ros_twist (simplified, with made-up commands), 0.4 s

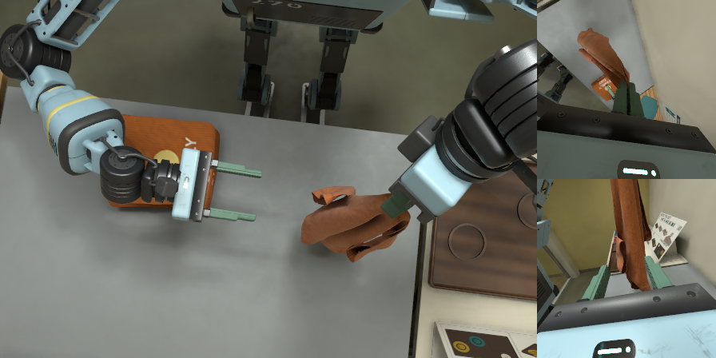R 441 -50 1140, 2 99 -14, 100 -1 6, 62. L 452 121 1424, 36 -26 -90, 69 -58 44, 2. Base. Camera 509 -16 2002, -11 -1 -99, -12 99 0

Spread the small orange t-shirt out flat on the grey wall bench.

right_twist: {linear: {x: -0.005, y: 0.011, z: -0.032}, angular: {x: 0.07, y: 0.02, z: 0.02}}
right_gripper: {position: 0.066}
left_twist: {linear: {x: -0.001, y: 0.002, z: 0.006}, angular: {x: 0.16, y: -0.11, z: -0.40}}
left_gripper: {position: 0.000}
cmd_vel: {linear: {x: 0.000, y: 0.000}, angular: {z: 0.000}}
